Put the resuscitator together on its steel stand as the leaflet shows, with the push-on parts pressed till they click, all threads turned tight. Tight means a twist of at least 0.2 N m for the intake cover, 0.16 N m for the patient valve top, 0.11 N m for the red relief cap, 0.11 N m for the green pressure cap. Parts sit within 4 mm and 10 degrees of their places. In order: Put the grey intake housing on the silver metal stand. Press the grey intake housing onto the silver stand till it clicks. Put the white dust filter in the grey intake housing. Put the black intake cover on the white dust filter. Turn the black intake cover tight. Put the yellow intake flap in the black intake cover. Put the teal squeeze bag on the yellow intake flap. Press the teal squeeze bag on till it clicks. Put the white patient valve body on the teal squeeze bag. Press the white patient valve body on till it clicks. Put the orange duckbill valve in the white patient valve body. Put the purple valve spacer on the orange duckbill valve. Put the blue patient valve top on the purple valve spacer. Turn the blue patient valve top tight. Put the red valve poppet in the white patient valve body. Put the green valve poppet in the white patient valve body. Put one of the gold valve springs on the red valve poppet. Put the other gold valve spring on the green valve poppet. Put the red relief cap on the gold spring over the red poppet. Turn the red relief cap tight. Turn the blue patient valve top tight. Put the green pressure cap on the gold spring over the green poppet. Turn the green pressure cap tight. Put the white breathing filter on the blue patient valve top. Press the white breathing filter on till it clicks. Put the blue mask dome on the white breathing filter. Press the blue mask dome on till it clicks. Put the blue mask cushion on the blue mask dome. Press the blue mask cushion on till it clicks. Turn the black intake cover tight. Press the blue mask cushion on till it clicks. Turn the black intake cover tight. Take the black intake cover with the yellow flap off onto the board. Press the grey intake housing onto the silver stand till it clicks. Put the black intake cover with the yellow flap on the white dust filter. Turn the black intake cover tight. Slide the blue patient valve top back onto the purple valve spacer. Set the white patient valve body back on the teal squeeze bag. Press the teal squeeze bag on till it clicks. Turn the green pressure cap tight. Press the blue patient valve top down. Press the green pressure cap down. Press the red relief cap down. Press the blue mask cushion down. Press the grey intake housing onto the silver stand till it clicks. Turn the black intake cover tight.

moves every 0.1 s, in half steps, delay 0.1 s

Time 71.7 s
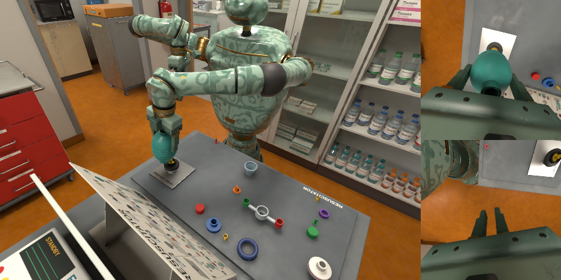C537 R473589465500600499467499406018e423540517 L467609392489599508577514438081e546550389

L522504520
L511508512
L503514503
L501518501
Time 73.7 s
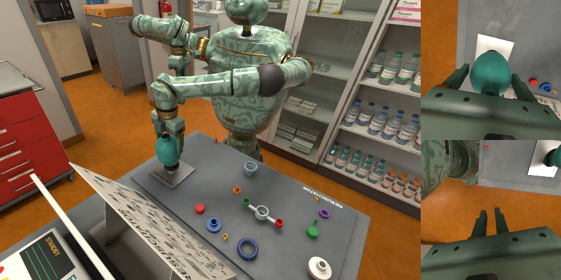C537 R473589465499600499467499406018e423540517 L468616397496600502578504437092e542551392

hold
L500500503
hold
hold
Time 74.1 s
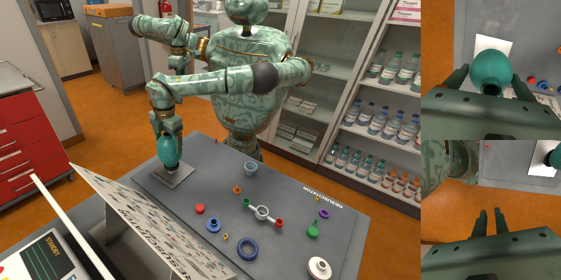C537 R473589465499600499467499406018e423540517 L468616397499600500578501437092e540551394

hold
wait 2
L501526501500500500506
L501548501499500499500
L501542501
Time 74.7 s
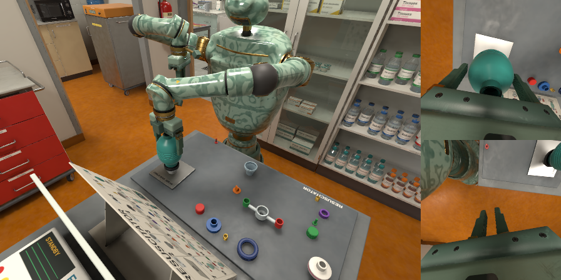C537 R473589465500600499467499406018e423540517 L468621397500600500578500437098e539554393

L500520500
hold
hold
hold
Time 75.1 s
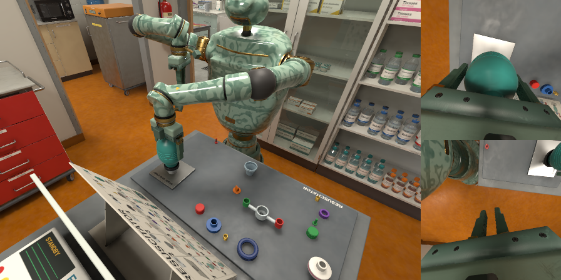C537 R473589465500600499467499406018e423540517 L467624397500600500578500437098e539556393

L500510500
L500516500501500499500
L501524499
L500528497
L500530497
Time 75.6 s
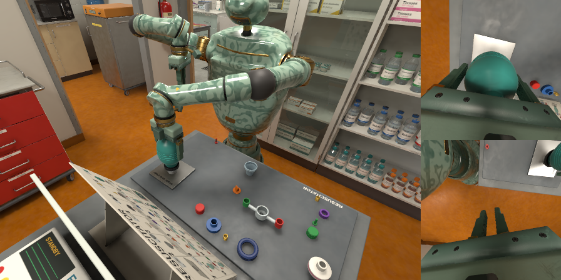C537 R473589465499600499467499406018e423540517 L467624397500600500578500438098e539556394

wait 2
L500528497
L501522499
L501516499e499498501
L501508499
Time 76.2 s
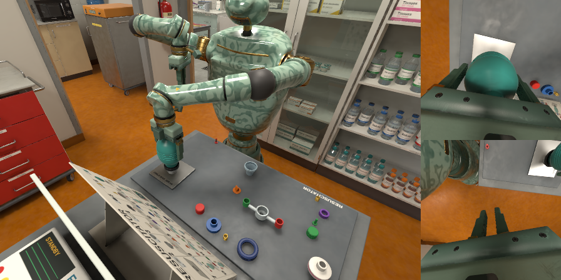C537 R473589465499600499467499406018e423540517 L467624397500600500578500438098e538556394

L501504501
L501502501
hold
L503502500499500501500
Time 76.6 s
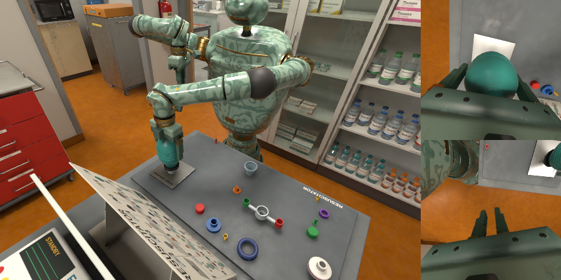C537 R473589465500600499467499406018e423540517 L467624397500600500578500437098e539555394

hold
L500502500
L500502500
hold
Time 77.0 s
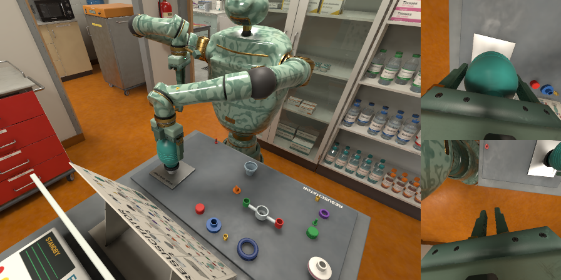C537 R473589465499600499467499406018e423540517 L467624397500600500578500438098e539555394

hold
L500498500
L500482500
L501462501
L501436501
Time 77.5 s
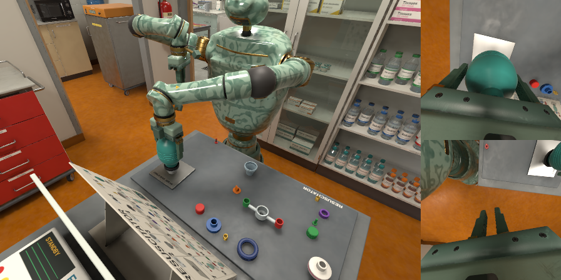C537 R473589465500600499467499406018e423540517 L467621397500600500578500438098e539553394

L501418501500498500500
L500402500500494500500
L506398497501490499500
L520408489501478499500
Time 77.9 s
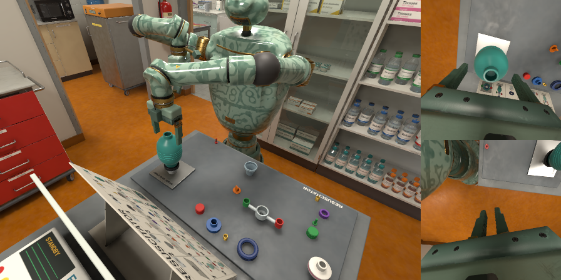C537 R473589465500600499467499406018e423540517 L468602397500600500580500441098e541543396

L537428478500468500500
L556470466500462500500
L570508458500462500500
L575532454500462500500
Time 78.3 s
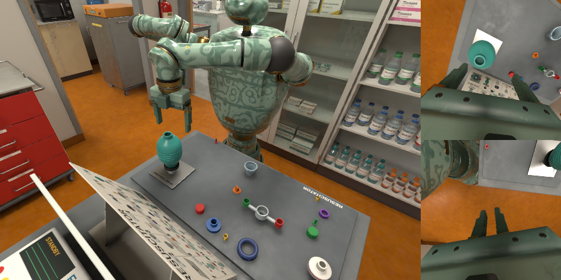C537 R473589465500600499467499406018e423540517 L478594391499600500593500463098e551536391

L573540455500462500500
L572544457501462499500e562500472
L572544457501462499500e562502475
L570542458500462500500
